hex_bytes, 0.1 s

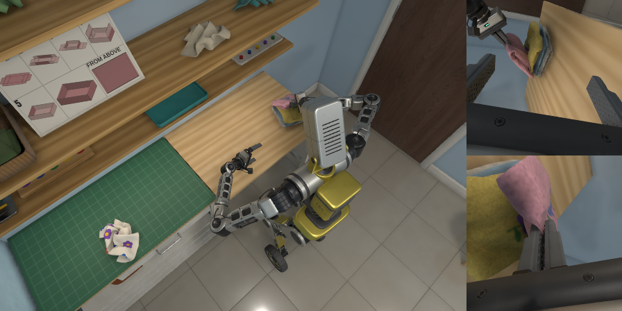R 327 1377 1168, -31 68 67, -29 -73 62, 4. L 88 1375 813, 72 31 63, -23 95 -20, 110. Base. Camera 2303, -2 86 50, 100 3 0

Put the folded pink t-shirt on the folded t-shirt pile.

7FF768804800800800FFF800800800800800800000800800800
